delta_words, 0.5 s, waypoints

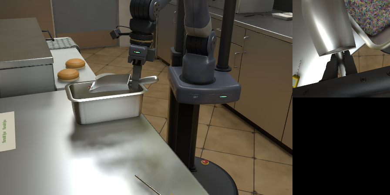R -26 358 872, -11 99 -11, 12 12 99, 16. Camera 517, 1 42 91, 100 -2 0

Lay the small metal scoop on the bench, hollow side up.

R left 6 down 85 near 83 tipaway 6 ccw 4 tipleft 6 close 16
